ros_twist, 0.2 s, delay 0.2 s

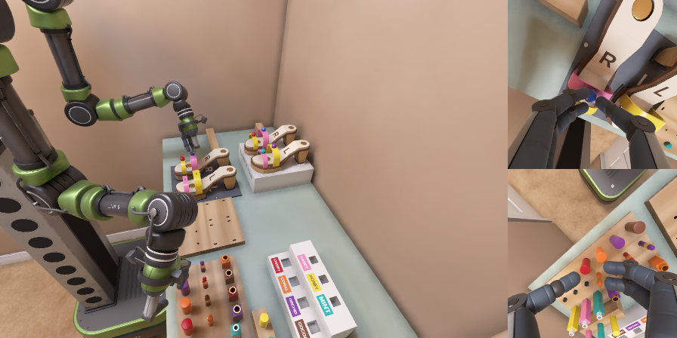R 302 -473 948, 0 1 -100, 58 81 0, 28, tips 0 -24 129, 12 22 130, -12 22 131. L 411 119 937, 0 0 -100, 39 -92 0, 8, tips 0 13 145, 12 -13 147, -12 -12 147. Base. Camera 389 -747 1539, 25 72 -64, 96 -29 5

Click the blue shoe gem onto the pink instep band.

right_twist: {linear: {x: 0.000, y: 0.000, z: 0.000}, angular: {x: 0.00, y: 0.00, z: 0.00}}
right_gripper: {position: 0.028}
right_thumb: {thumb_x: 0.000, thumb_y: 0.000, thumb_z: 0.000}
right_index: {index_x: 0.000, index_y: 0.000, index_z: 0.000}
right_middle: {middle_x: 0.000, middle_y: 0.000, middle_z: 0.000}
left_twist: {linear: {x: -0.001, y: 0.000, z: -0.028}, angular: {x: 0.00, y: 0.00, z: 0.00}}
left_gripper: {position: 0.006}
left_thumb: {thumb_x: 0.000, thumb_y: 0.000, thumb_z: 0.000}
left_index: {index_x: 0.000, index_y: 0.000, index_z: 0.000}
left_middle: {middle_x: 0.000, middle_y: 0.000, middle_z: 0.000}
cmd_vel: {linear: {x: 0.000, y: 0.000}, angular: {z: 0.00}}
